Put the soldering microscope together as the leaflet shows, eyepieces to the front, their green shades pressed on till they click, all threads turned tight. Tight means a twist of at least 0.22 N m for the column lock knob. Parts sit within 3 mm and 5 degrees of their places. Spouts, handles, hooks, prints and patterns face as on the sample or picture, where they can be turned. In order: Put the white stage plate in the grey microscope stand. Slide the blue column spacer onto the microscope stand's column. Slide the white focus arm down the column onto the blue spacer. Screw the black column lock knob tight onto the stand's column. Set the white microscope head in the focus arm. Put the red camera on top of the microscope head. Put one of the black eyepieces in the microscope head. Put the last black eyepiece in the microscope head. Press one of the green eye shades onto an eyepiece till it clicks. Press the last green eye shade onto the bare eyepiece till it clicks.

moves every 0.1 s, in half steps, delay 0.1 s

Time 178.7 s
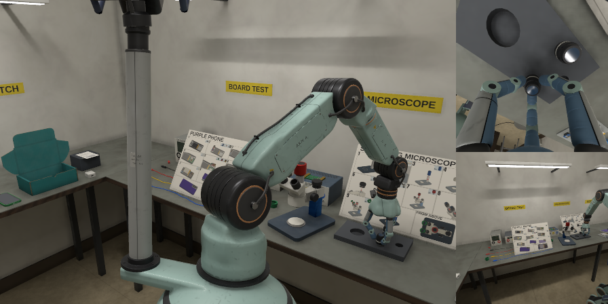C518 R624655508500600500588500452026t500481647i518511648m481511647e568534476

Ri480488487m522487487
Ri482489489m520489489
Ri483490490
hold
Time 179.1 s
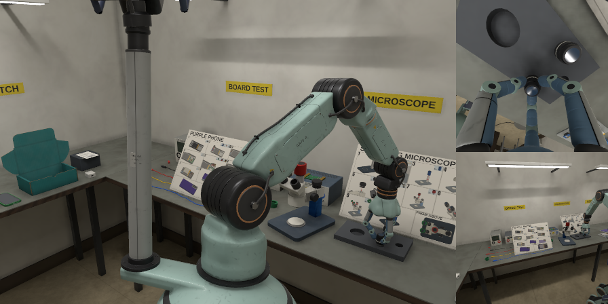C518 R624655508500600500588500452023t500481646i517510646m483510646e568534476

hold
R500486500
R498470500
R490450502
R478432505500496500500
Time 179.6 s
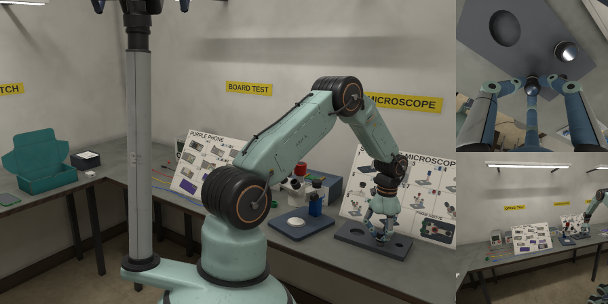C518 R623652508500600501588500452023t500481646i517510646m483510646e567532475

R457422509498484500500
R437420512498476500500t500516492i480489488m522487487
R421424515500472500500t500518491i477487486m524486485
R416430516500470500500t500520489i475486484m526485483
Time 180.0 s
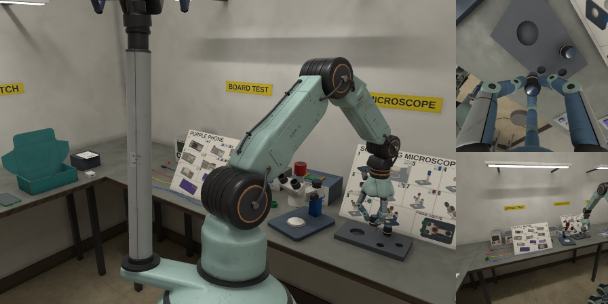C518 R615636510500600500592500461023t500481646i517510646m483510646e557519473

R414434519502470498500
R412438519505470493500
R413442515509470486500
R414444510510472479500
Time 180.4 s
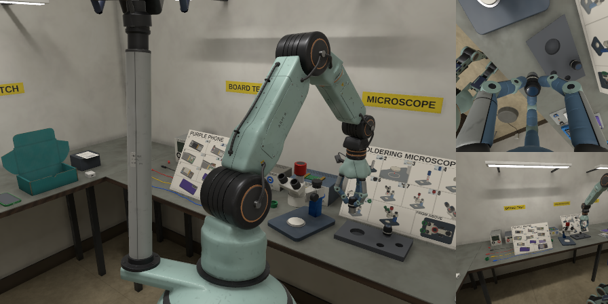C518 R596622513504600502598497482023t500482646i517510646m483510646e541505469

R417442506509474477500
R421440503509474477500t500517492i478487487m524486486
R421438503509472477500t500513494i482490490m519489489
R419442505507472476500
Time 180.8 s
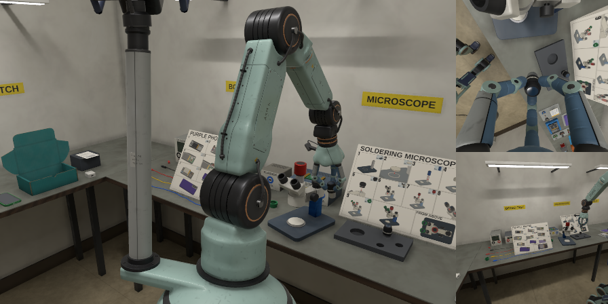C518 R579609515519597512598480502023t500482646i517510646m483510646e522492458

R416448510505474476500
R412458519505476474500t500515493i481489489m521488488
R411472532505476474500t500514493i482490490m520489489
R417490542505476474500t500515493i481489489m521488488
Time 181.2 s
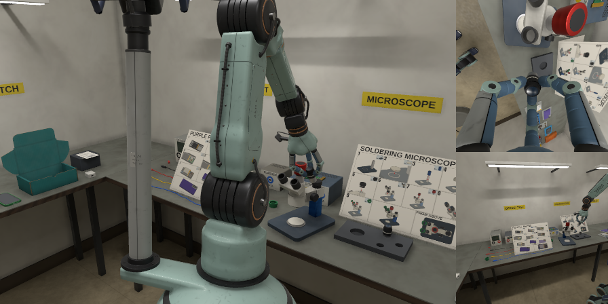C518 R561598517534591522590461519023t500481646i517510646m483510646e508486443

R435512549503480477500t500514493i482490490m519489489
R459528546502486481500
R482532532502492489500
R498524517
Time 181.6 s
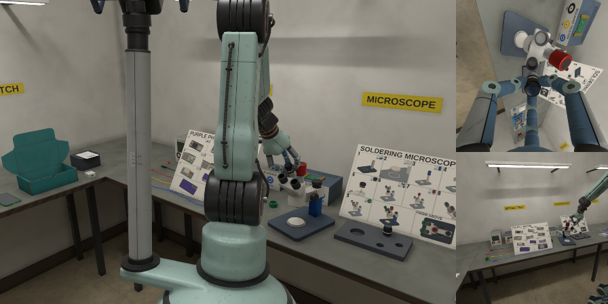C518 R547599526546584530578446531023t500481646i517510646m483510646e507487445

R503512505
hold
hold
R500500500
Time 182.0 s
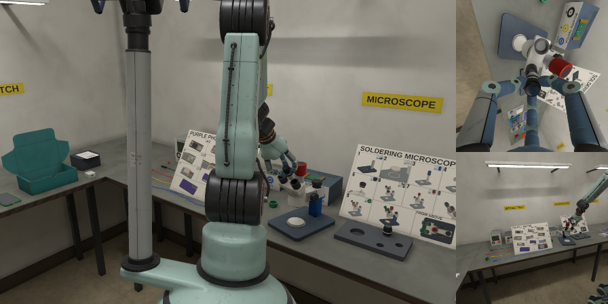C518 R546602529547583531577445531023t500481646i517510646m483510646e508488450

R500500500500498500500
hold
R500500500
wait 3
R506508501502500500500
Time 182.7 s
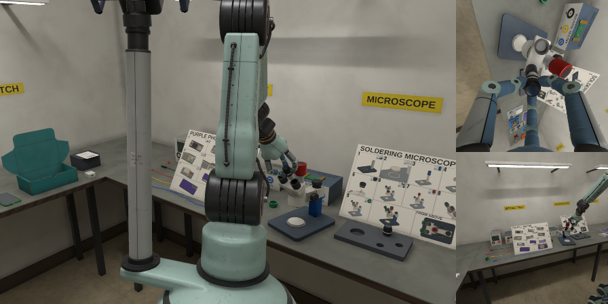C518 R546602529547583532577445532023t500481646i517510646m483510646e508488449

R511518502
R513522501
R513520503
R513522505
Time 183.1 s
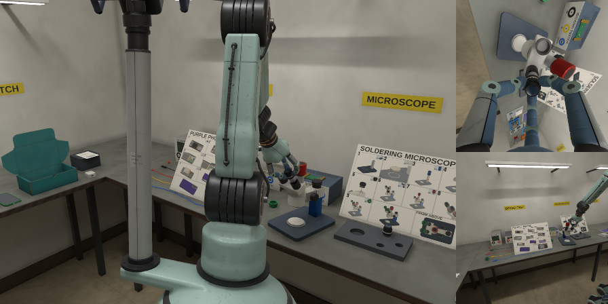C518 R548605529547582532577444531023t500481646i517510646m483510646e509489452

R514524509
R510520508
R507514505
hold
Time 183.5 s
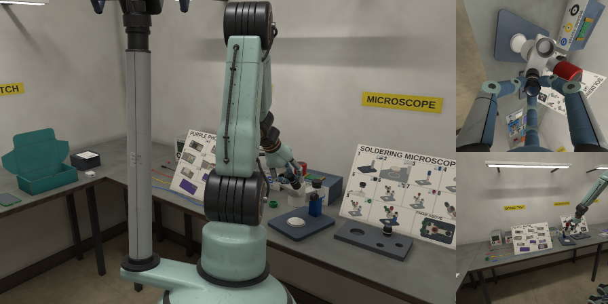C518 R551610531547582532577444531023t500481646i517510646m483510646e510491458

hold
R500500500
hold
Rt500510495i486492493m515492493
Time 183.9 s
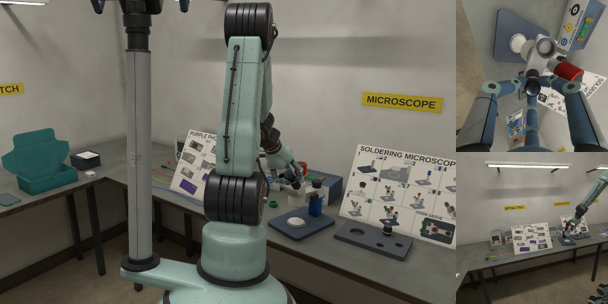C518 R551611531547582532577444531023t500482646i517511646m483510646e511491459

Rt500504499i495497498m505497498
Rt500499500i501501500m499500500
Rt500497500i503502500m497501500
Rt500495500i504502500m496502500
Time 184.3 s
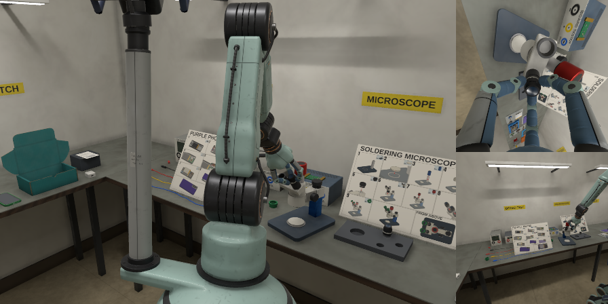C518 R551611531547582532577444531026t500480646i518511646m481511647e510491458

Rt500492500i506503500m494503500
Rt500494500i504502500
Rm498502500
hold
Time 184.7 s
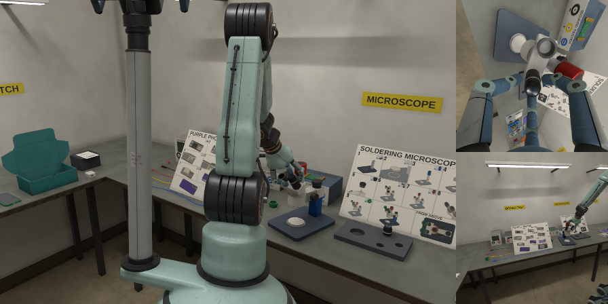C518 R551611531547582532577444531039t500473646i523514646m476513647e511491459

hold
R495490497t500498501i502501501m499501500
R490476490500500502500
R488462482i502500500
R496452474499502504500i501500500
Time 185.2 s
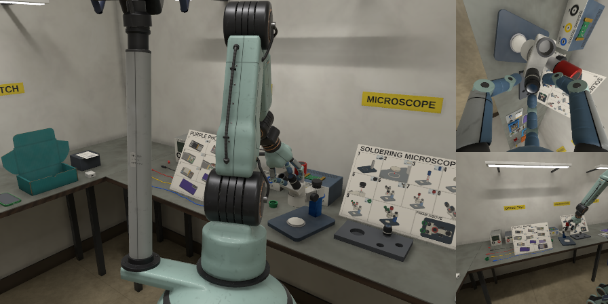C518 R550608530546582532577444531042t500471647i525515647m475514647e510490456

R528454469496506511500
R560466466496512519500
R587488475495518524500
R601510482494520528500
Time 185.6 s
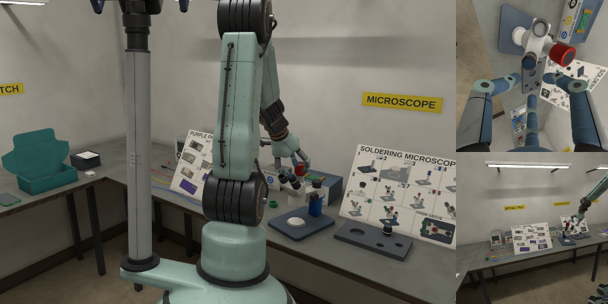C518 R556600524541587529583451528043t500471647i526515647m475515647e508487445

R604528490492522528500
R605536494490524529500
R603540496489524527500
R602544498489524525500
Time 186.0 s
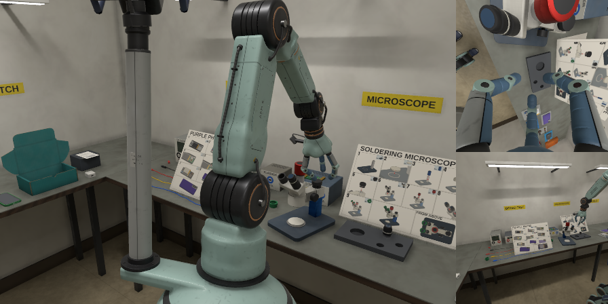C518 R577604521525595518595472516043t500471647i526515647m475515647e519491456

R600546501489524525500
R599546503489524523500
R601548503488524521500
R599550503488524519500
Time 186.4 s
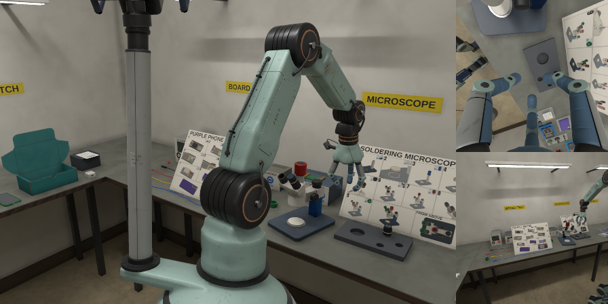C518 R602615521506600505600494498043t500471647i526515647m475515647e545508472

R597554504492524512500
R595558504498526502500
R589562503502526498500
R583564505501524496500
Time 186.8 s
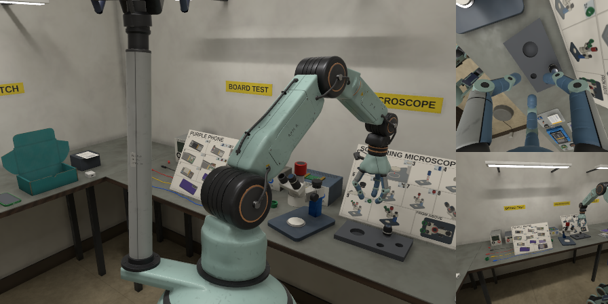C518 R620626522498600500598502482043t500471647i526515647m475515647e558523476

R566564504501518496500
R548560504502512498500
R527544502502508498500
R511528502
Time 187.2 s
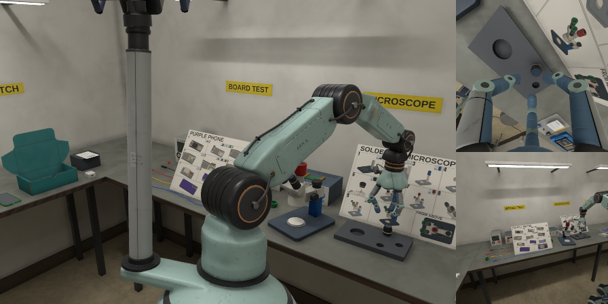C518 R634640522499600500595501468043t500471647i526515647m475515647e569540479

R502512502
hold
hold
hold
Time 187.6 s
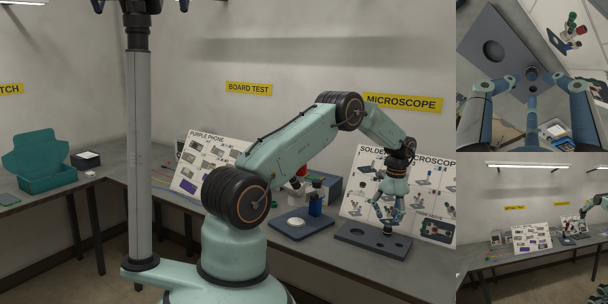C518 R636643523500600501594501467043t500471647i526515647m475515647e571543479

hold
R500512500
R498528502498500500500
R498542502
R500548502
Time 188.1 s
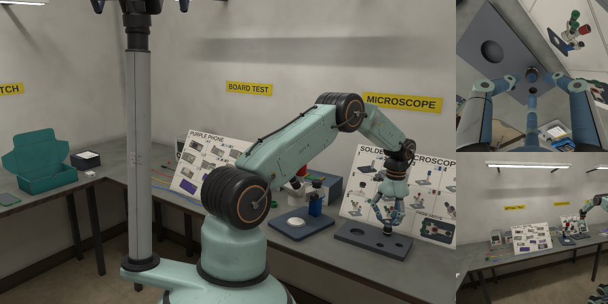C518 R636647523499600500594501467043t500471647i526515647m475515647e572546480

R500542500500500498500
R500528500
R498514500
hold
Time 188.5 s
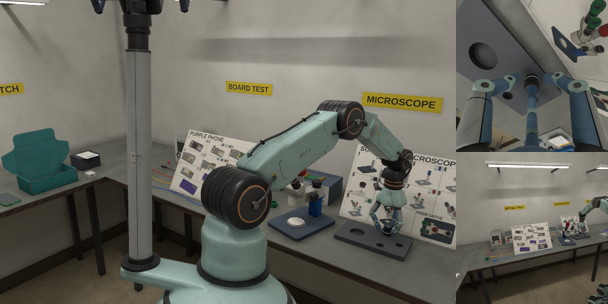C518 R636655523500600500594500467043t500471647i526515647m475515647e573550481

hold
hold
Rt500506500i495497500m505497500
hold
Rt500506500m505497500
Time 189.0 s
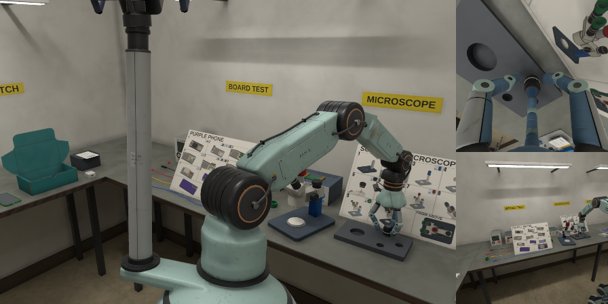C518 R636655523500600500594500467041t500471647i525514647m475514647e572550481

Rt500506500i495497500m505497500
Rt500506500i495497500m505497500
Rt500506500i495497500m505497500
Rt500501499i495497499m501499499
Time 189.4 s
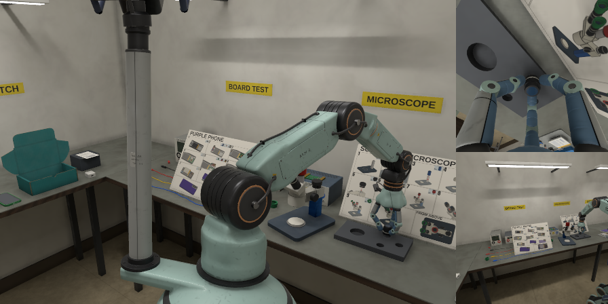C518 R636655523500600500594500467027t500479647i519511647m481511647e572550481

Rt500506497i493496497m508495496
Rt500514493i484491491m518489490
Rt500518492i481489489m521488488
Ri481489489
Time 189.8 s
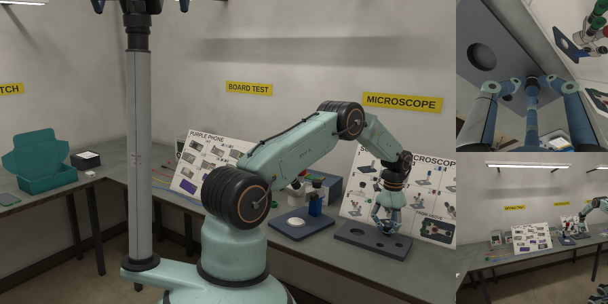C518 R636655523500600500594500467024t500481647i517510647m482510647e572550481

Rt500516492
Rt500515493m520487489
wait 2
R502486500
R500472500
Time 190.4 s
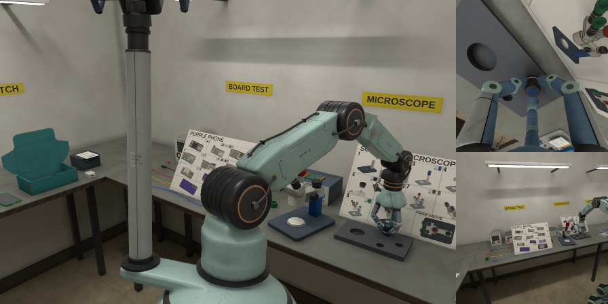C518 R635655523500600500594500467023t500482647i517510647m483511647e572550481

R492450502500498500500
R480434502500496500500
R458422503500488500500
R437420503500480502500t500517491i478489487m522486486
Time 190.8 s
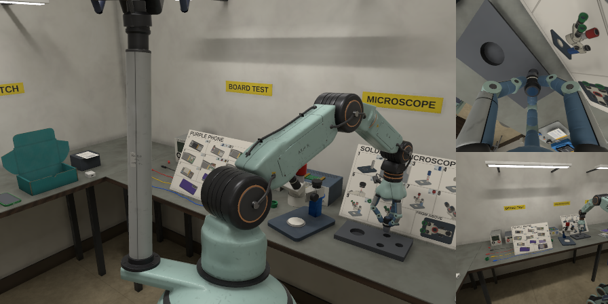C518 R633643523501600500595499469023t500482647i517510647m483511647e567538480

R423422504498474502500t500519490i476487485m524484484
R417430506498470500500t500521489i474486483m527483482
R413434506500470500500
R411436507498470502500
